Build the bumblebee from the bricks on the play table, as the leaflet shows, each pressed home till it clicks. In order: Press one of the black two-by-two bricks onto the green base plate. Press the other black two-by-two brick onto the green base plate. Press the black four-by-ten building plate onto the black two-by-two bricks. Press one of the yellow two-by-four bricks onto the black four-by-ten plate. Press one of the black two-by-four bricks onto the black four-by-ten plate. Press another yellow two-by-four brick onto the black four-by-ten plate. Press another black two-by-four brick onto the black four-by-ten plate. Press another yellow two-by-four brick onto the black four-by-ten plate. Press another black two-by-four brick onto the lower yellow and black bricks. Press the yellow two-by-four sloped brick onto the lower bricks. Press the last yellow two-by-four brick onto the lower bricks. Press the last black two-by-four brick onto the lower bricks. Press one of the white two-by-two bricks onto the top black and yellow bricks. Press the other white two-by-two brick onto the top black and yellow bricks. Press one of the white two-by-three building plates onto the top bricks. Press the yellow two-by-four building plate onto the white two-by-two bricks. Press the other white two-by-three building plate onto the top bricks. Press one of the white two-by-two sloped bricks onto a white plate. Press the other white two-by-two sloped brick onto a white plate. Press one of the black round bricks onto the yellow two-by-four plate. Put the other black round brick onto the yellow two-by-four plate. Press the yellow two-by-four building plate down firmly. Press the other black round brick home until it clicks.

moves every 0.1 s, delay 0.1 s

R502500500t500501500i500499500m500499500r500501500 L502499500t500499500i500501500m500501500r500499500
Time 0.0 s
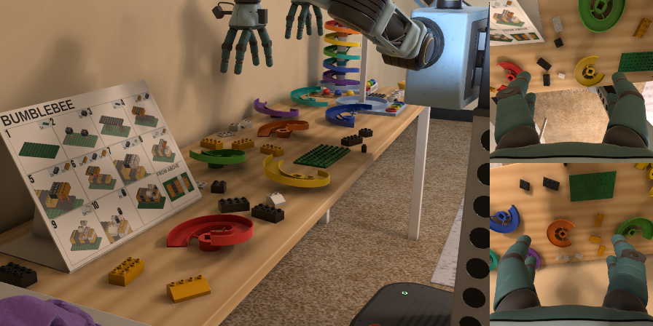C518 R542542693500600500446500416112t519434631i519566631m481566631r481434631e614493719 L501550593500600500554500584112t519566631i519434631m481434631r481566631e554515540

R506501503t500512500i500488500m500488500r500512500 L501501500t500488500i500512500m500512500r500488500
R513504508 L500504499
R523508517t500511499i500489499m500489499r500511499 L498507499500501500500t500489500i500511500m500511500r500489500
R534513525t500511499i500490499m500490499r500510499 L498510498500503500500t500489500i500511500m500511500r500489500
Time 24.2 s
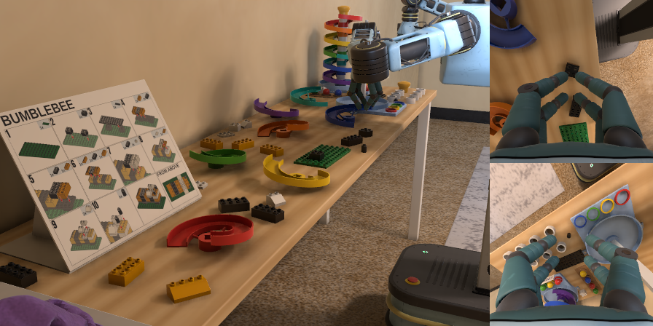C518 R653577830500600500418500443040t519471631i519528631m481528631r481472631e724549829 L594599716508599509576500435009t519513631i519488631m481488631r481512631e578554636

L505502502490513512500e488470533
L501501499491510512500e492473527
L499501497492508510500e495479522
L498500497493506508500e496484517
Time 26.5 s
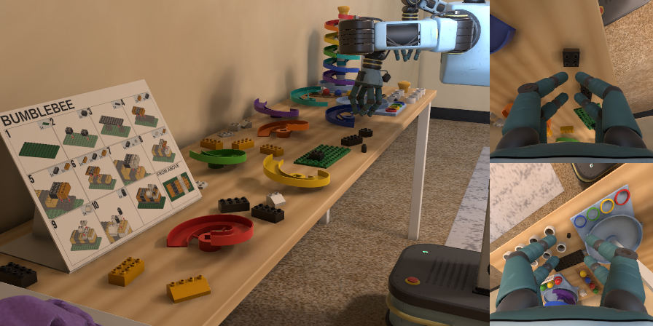C518 R653577830500600499418500443040t519471631i519528631m481528631r481472631e724549828 L592604714485598489559500419009t519513631i519488631m481488631r481512631e572541650

L501514499
L501521500
L501522500
L501520500
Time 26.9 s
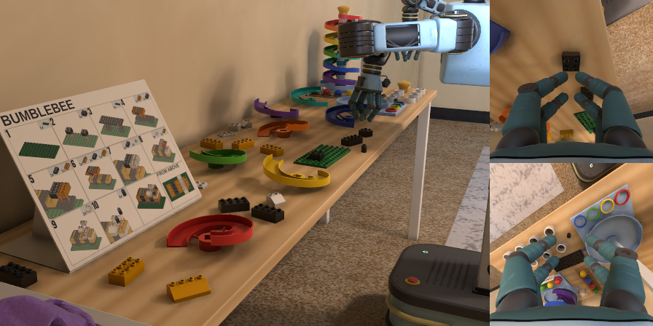C518 R653577830500600499418500443040t519471631i519528631m481528631r481472631e724549828 L592610715485598489559500419009t519513631i519488631m481488631r481512631e572543650

L501516499
L501511499
L500507499
L500503499
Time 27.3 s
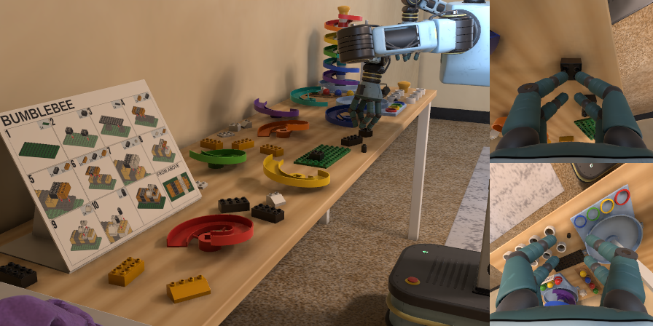C518 R653577830500600500418500443040t519471631i519528631m481528631r481472631e724549828 L592615715485598489559500419009t519513631i519488631m481488631r481512631e572546651

hold
hold
Lt500494500i500504500m500505500r500495500
hold
Lt500494500i500505500m500505500r500494500
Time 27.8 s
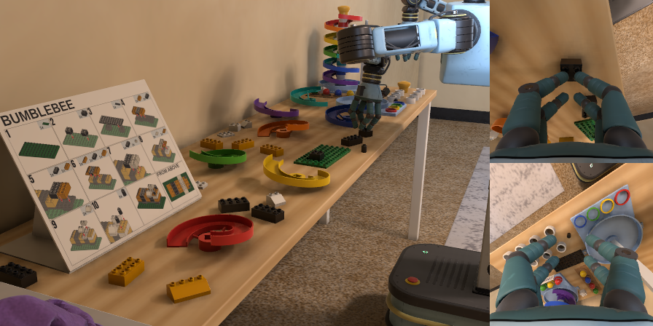C518 R653577830500600499418500443040t519471631i519528631m481528631r481472631e724549828 L592616715485598489559500419008t519512632i519488631m481488631r481511631e573546651

L500501499t500499499i500500499m500505500r500495500
Lt500494497i500506497m500504498r500496498
Lt500489495i500514494m500511494r500489494
Lt500484493i500521490m500518490r500482489
L500501499500500500500t500484492i500523489m500518490r500481489
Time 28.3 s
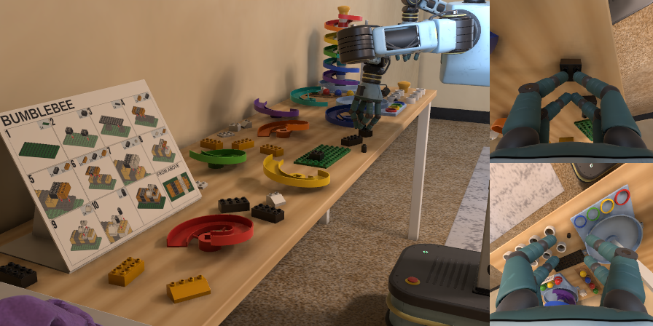C518 R653577830500600499418500443040t519471631i519528631m481528631r481472631e724549828 L592616714485598489559500419006t518510632i519488631m481494630r481506631e573546651

hold
hold
L500494499
L500485499
L499474497500499500500t500487494i500520491m500515492r500485492
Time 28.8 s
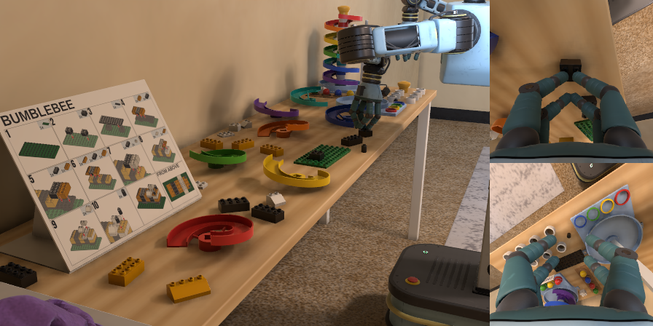C518 R653577830500600499418500443040t519471631i519528631m481528631r481472631e724549828 L592615714485598489559500419005t518509631i519488631m481494630r481505630e573546651

L496467493500498500500
L489465482500495500500t500486494i500522490m500516491r500484491
L479467469500492499500t500485493i500523488m500518490r500482490
L470473455501488499500
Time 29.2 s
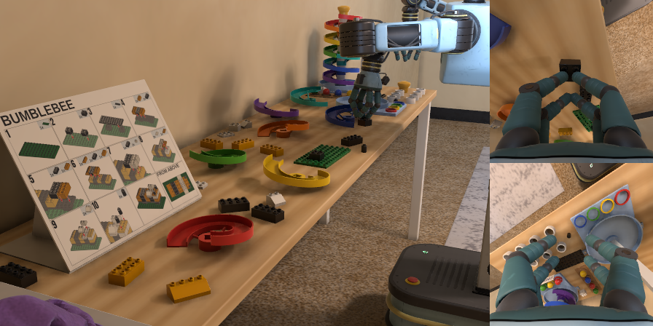C518 R653577830500600499418499443040t519471631i519528631m481528631r481472631e724549828 L590605712485598489561500421005t518508631i519487632m481494630r481505630e573542647

L463480446501486499500
L460487442501485499500
L459492440500484499500
L459495440500484500500
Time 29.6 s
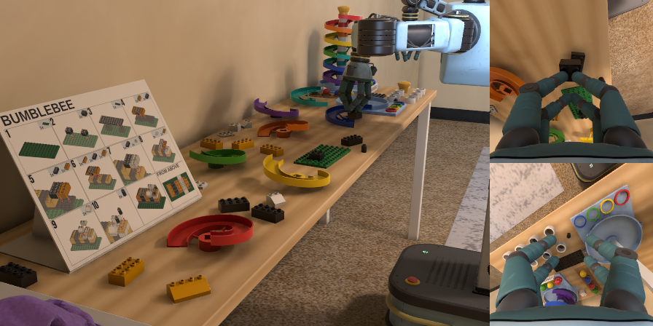C518 R653577830500600499418499443040t519471631i519528631m481528631r481472631e724549828 L580597698488599489571500430005t518508631i519487632m481494630r481505630e583539625

L459498441500485500500
L463504445500487500500
L468511452500490500500
L478520466500493500500
